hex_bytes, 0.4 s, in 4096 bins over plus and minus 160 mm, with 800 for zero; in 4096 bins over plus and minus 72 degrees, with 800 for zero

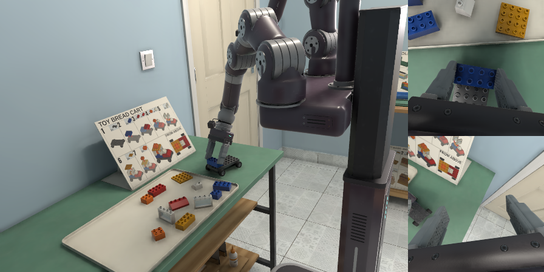R 122 229 1424, -63 73 26, 1 -34 94, 94. L -5 547 1187, -35 88 -31, -66 0 75, 62. Base. Camera 611, -3 35 94, 100 9 0

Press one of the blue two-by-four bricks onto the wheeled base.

8008008008008008000007E380C826800800800719800800800
